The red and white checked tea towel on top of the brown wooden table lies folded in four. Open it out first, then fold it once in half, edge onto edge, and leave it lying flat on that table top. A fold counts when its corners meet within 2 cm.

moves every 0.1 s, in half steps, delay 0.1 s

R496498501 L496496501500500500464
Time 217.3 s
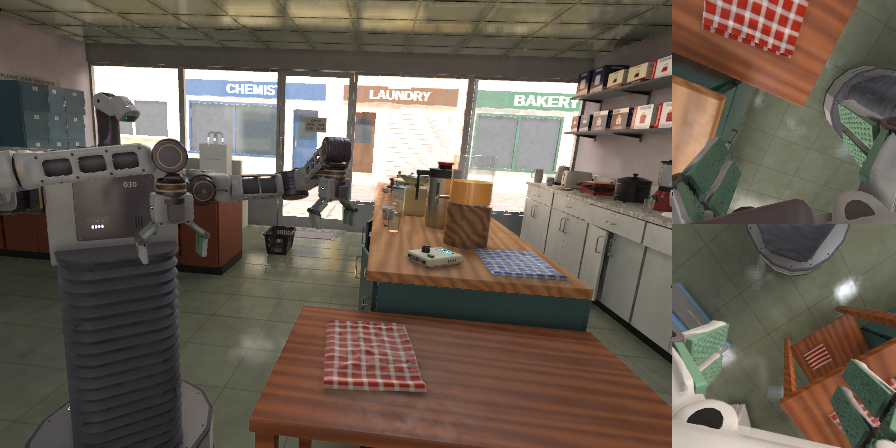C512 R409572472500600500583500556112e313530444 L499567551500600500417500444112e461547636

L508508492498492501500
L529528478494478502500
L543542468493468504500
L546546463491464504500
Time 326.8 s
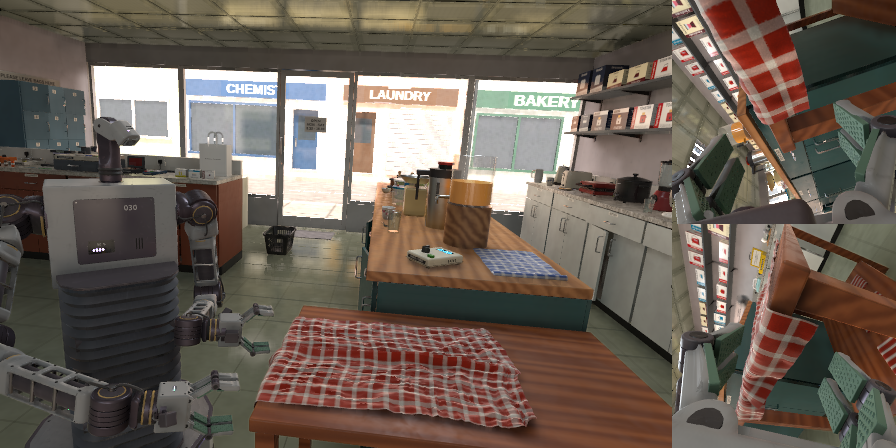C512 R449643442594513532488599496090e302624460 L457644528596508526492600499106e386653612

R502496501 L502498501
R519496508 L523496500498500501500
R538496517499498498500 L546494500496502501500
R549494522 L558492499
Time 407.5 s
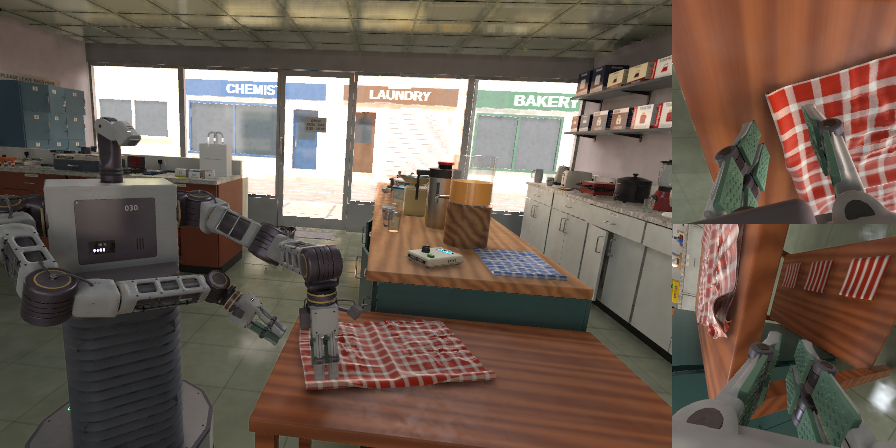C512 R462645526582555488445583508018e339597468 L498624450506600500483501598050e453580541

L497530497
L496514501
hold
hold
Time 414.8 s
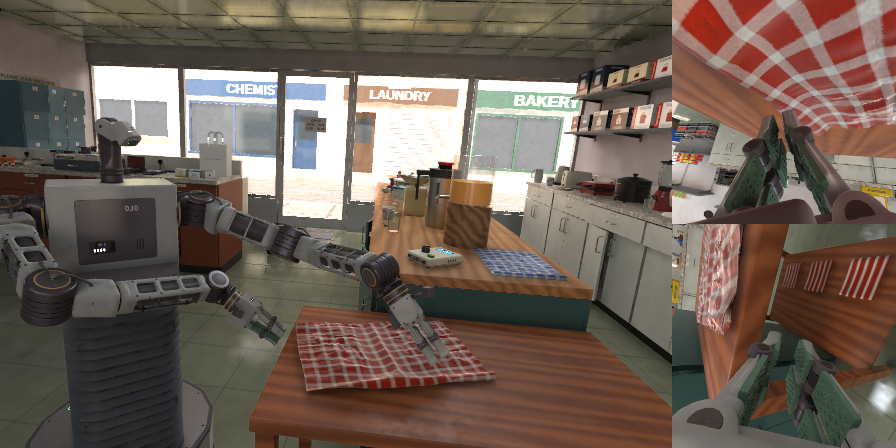C512 R462645526582555488445583508018e339597468 L564621465558570459527531591009e465586566

L508502500518522481500
L508500500518522481500
L506500500516522483500
L506504500516520483500
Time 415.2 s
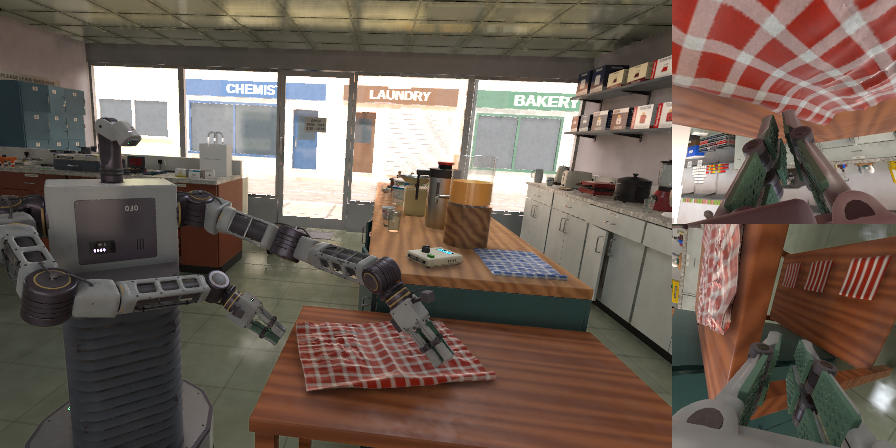C512 R462645526582555488445583508018e339597468 L566623464561568458545514588009e465586565

L504512501514518484500
L502518499511514487500
L501520502
L496518501501502498500
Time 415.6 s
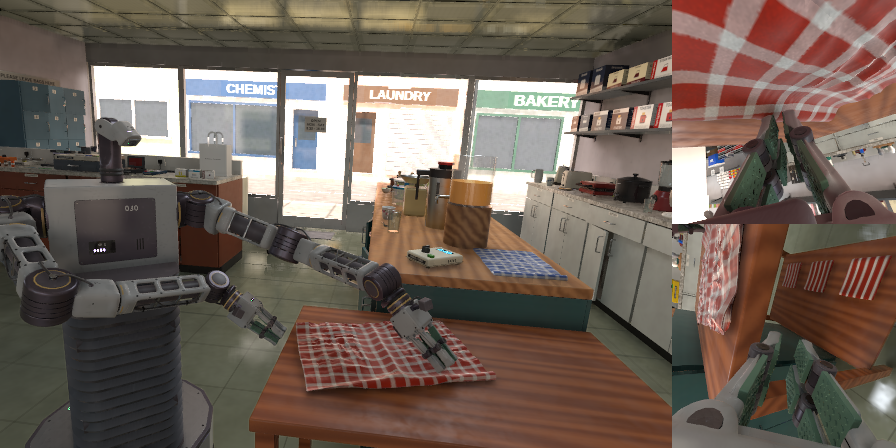C512 R462645526582555488445583508018e339597468 L568626464562566457556501583009e464586564

L496508501
hold
L496494501500500500500
hold
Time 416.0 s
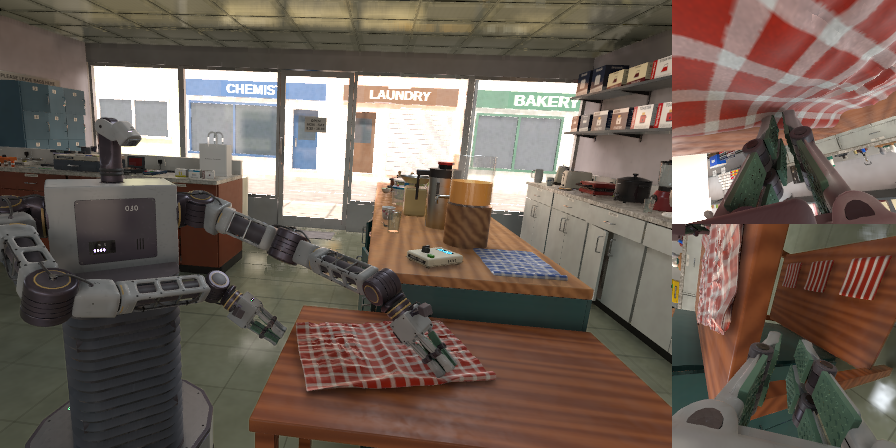C512 R462645526582555488445583508018e339597468 L568629464562565457556501583009e464587564

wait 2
L496496501
L497496497
L500496492
L501496489
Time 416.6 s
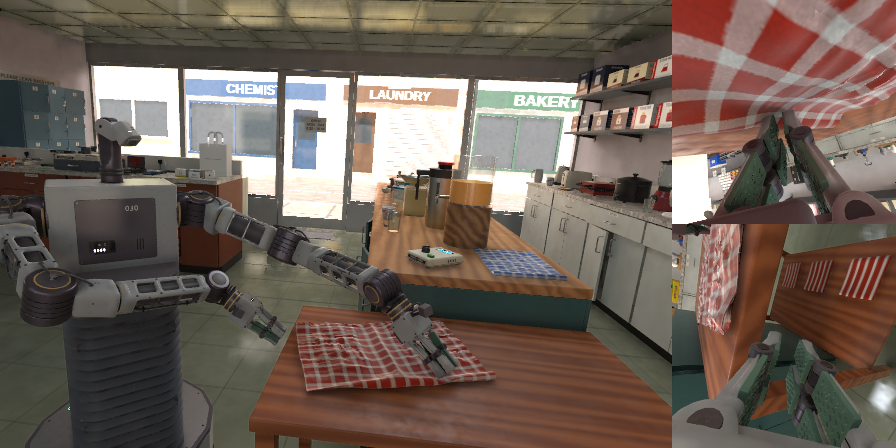C512 R462645526582555488445583508018e339597468 L568629463562565457556501583009e463587563

L499496490
L499494490
L500494492
L497494497
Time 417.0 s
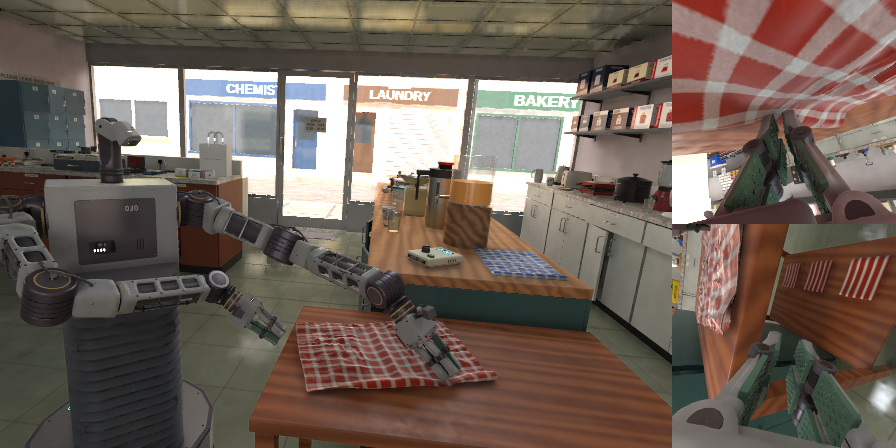C512 R462645526582555488445583508018e339597468 L570629460562565457556501583009e461585556

hold
hold
hold
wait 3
L491494504
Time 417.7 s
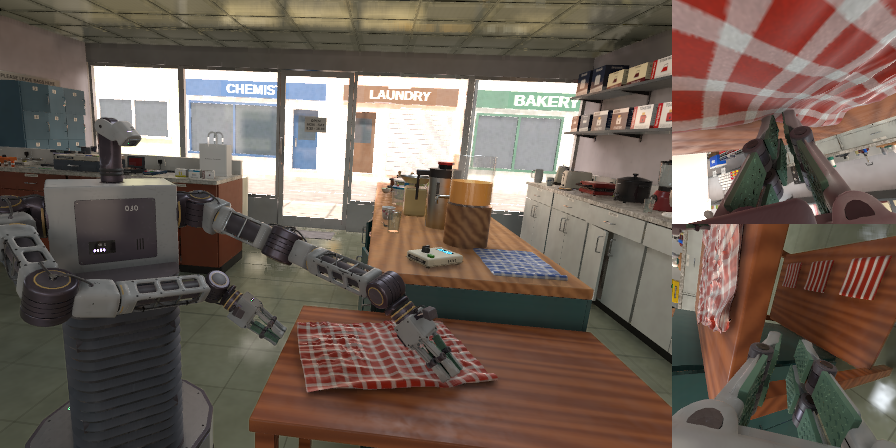C512 R462645526582555488445583508018e339597468 L570629460562566457556501583009e460584554

hold
hold
hold
L495498503
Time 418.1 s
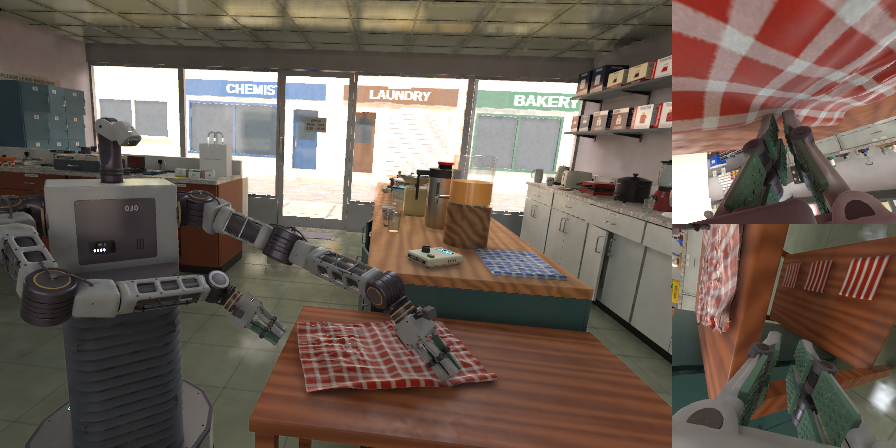C512 R462645526582555488445583508018e339597468 L569629460562565457556500583009e461585555

L495500503
hold
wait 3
L494496502
L496494499
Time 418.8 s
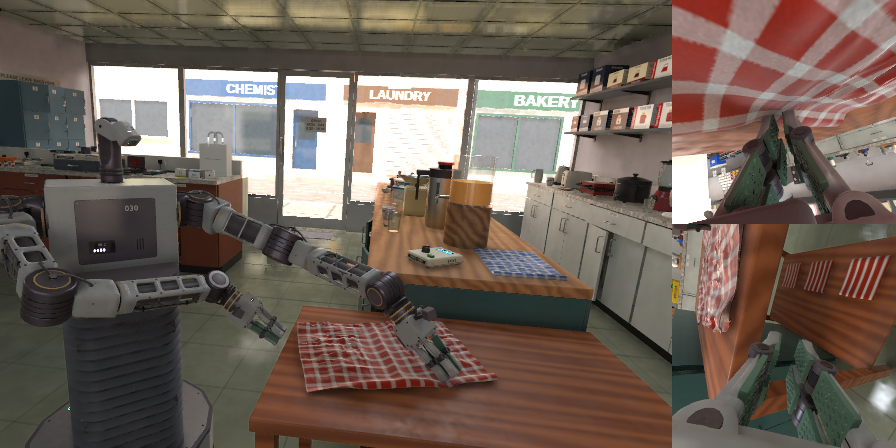C512 R462645526582555488445583508018e339597468 L569630460562565457556501583009e461585555

L495494497499500498500
L495494495497500497500
L497494495497500497500
L497494497499500496500
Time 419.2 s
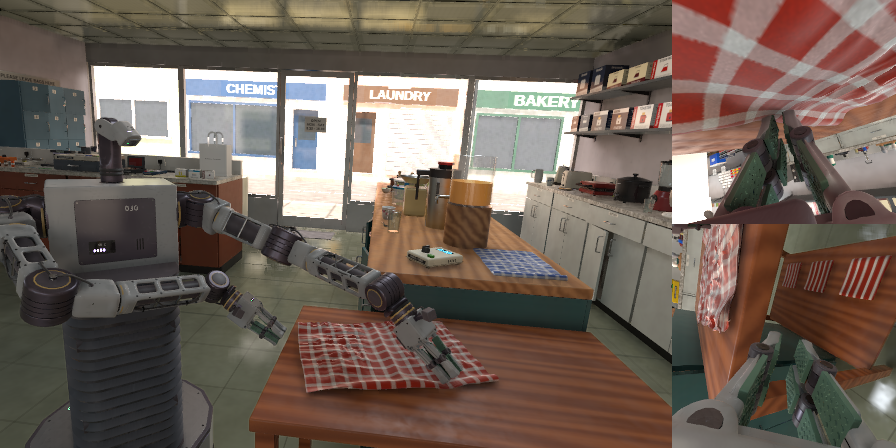C512 R462645526582555488445583508018e339597468 L570630459563564457556501583009e460585554

L495494495499500496500
L495496497497500497500
L496494499
hold
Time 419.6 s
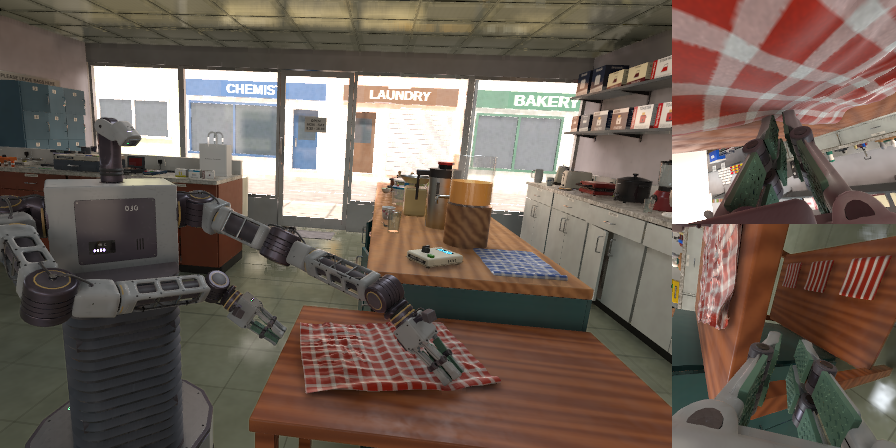C512 R462645526582555488445583508018e339597468 L570630458564562456556501583009e459584552

hold
hold
L493474504500500500540
L493454506500500500540
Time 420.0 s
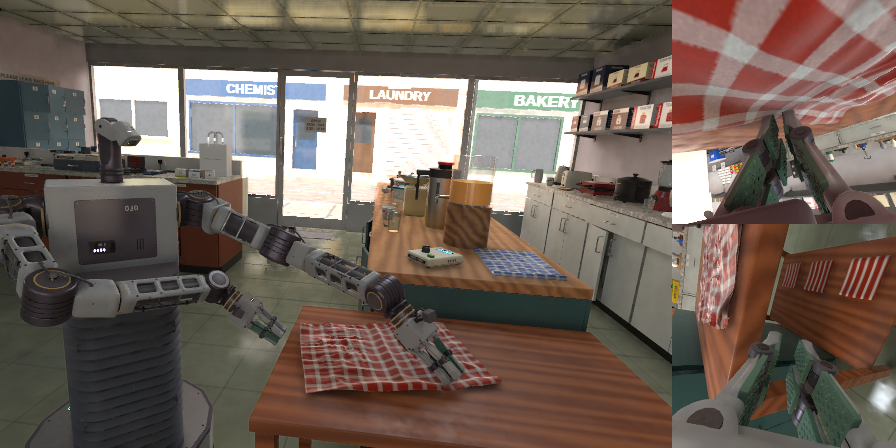C512 R462645526582555488445583508018e339597468 L570629457564562456556501583009e459584552

L494454524500498500540
L493470545500498500538
L494480555500498500500
L496480557501496502500
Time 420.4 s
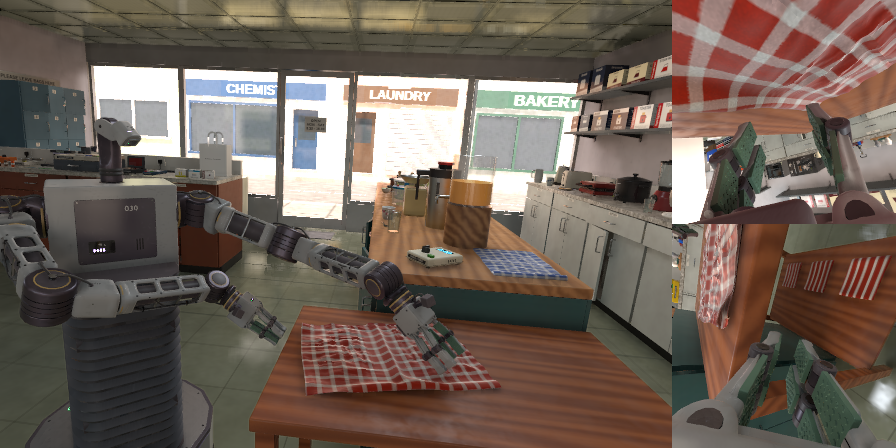C512 R462645526582555488445583508018e339597468 L570622463565562457555501583060e464585561

L511484574501488504500
L529490594502480506500
L540494603500474508500
L541498603501472510500
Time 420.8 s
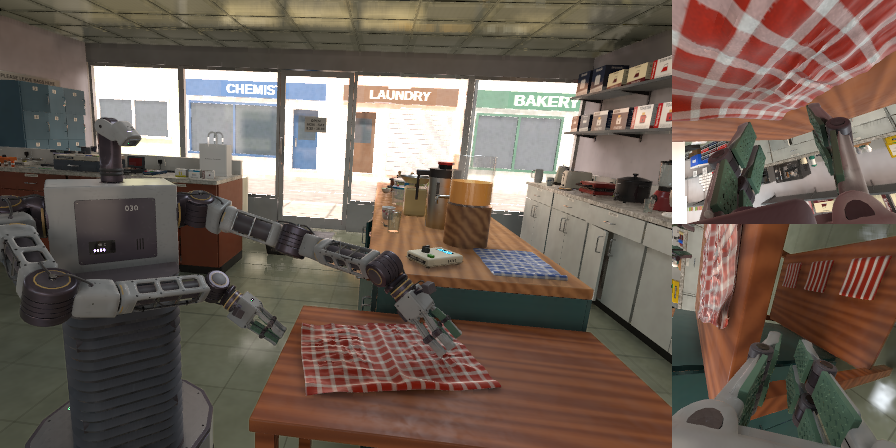C512 R462645526582555488445583508018e339597468 L574620480567565464546501589060e468586575

L541498603503472510500
L541496601503472510500
L541496603503472510500
L541498601503472510500
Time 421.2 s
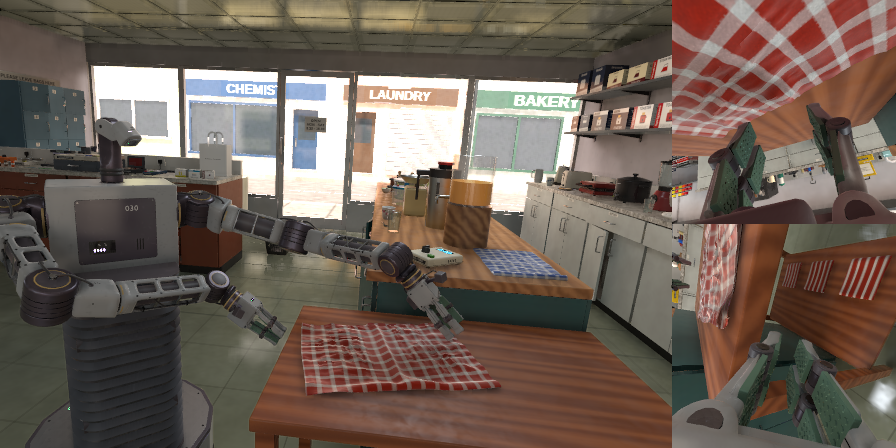C512 R462645526582555488445583508018e339597468 L584620502568570479527503596060e469584581

L541498603503470510500
L539496599502472508500
L531496585502476506500
L524496566502482506500
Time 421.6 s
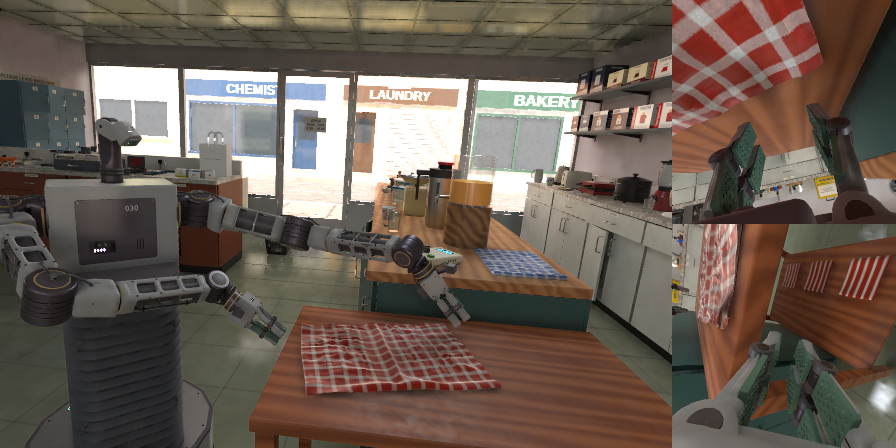C512 R462645526582555488445583508018e339597468 L593621523566575493507503600060e470581581

L509494535503490503500
L499494511502496499500
hold
L495496503
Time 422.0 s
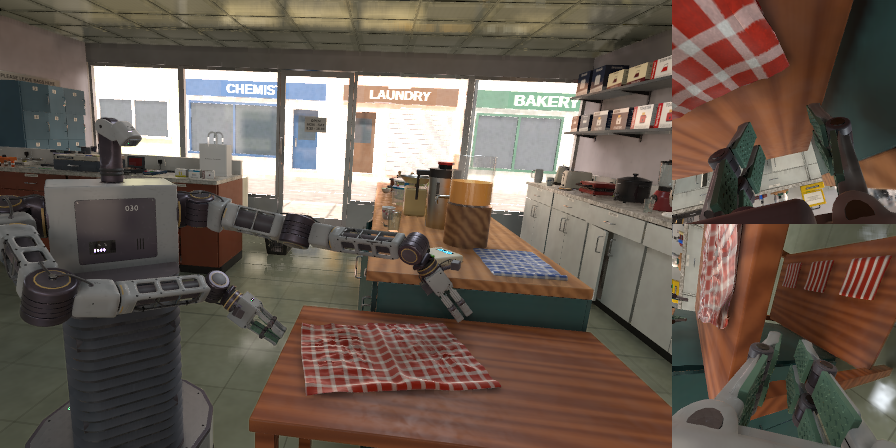C512 R462645526582555488445583508018e339597468 L596621529564576498500502600060e470578578

L490496503500500500500
L473496499499498504500
L451496496498496507500
L441496497496496509500
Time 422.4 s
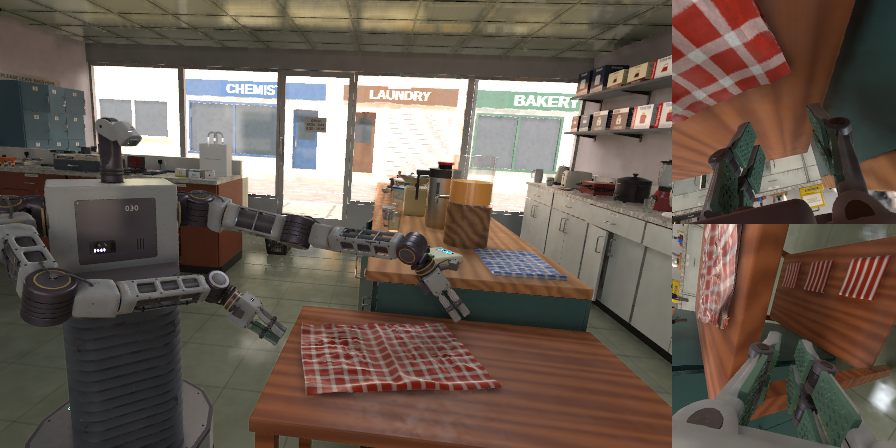C512 R462645526582555488445583508018e339597468 L593621529563578499499503600060e470579581

L437496496497496511500
L426496493495496514500
L411498490494494516500e501500549
L400498491494494518500e500498548
